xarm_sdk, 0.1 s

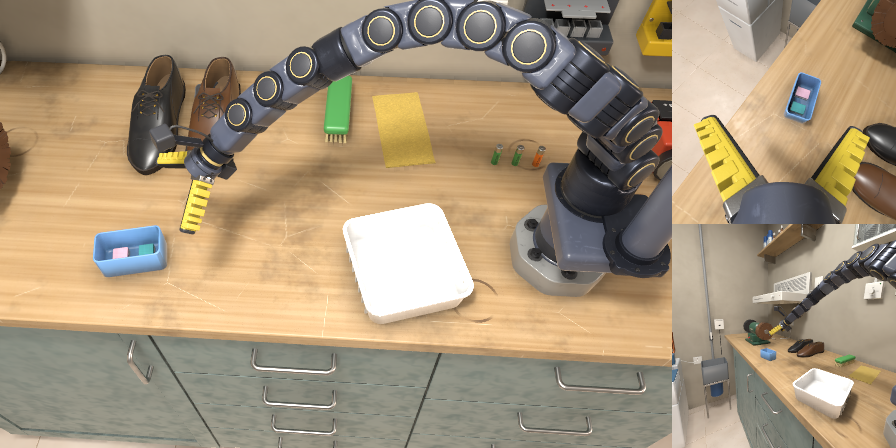R 623 61 200, 67 33 -66, 46 -88 4, 88. Camera 349 567 889, 4 -57 -82, -100 -7 0
arm.set_servo_cartesian([623.0, 61.0, 200.0, 176.9, -48.5, 30.0])
arm.set_gripper_position(849)

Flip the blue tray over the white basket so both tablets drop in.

arm.set_servo_cartesian([663.6, 38.3, 172.0, 177.5, -52.9, 20.5])
